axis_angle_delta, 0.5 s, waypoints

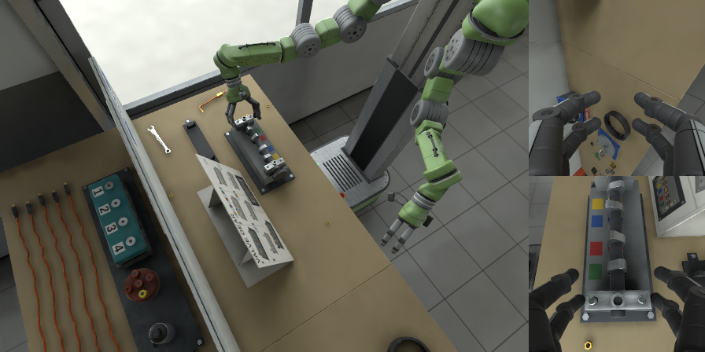R 613 -186 122, 0 56 -83, 100 0 0, 90, tips 18 -53 147, 18 53 147, -18 50 147, -18 -50 147. L 468 501 199, 59 30 -75, -76 -11 -65, 40, tips 18 28 147, 18 -28 147, -18 -27 147, -18 28 146. Base. Camera 961 501 1119, -25 -38 -89, -86 50 3

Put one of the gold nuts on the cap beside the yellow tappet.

right position: 0.0 -0.1 1.6; gripper: 9.0; thumb: 0.0 0.0 0.0; index: 0.0 0.0 0.0; middle: 0.0 0.2 -0.1; ring: 0.0 -0.2 -0.1
left position: 0.0 0.0 0.0; rotation: -0.94 -0.35 -0.02 0.1; gripper: 4.0; thumb: 0.0 0.0 0.0; index: 0.0 0.0 0.0; middle: 0.0 0.0 0.0; ring: 0.0 0.0 0.0
base: 0.0 0.0 0.0
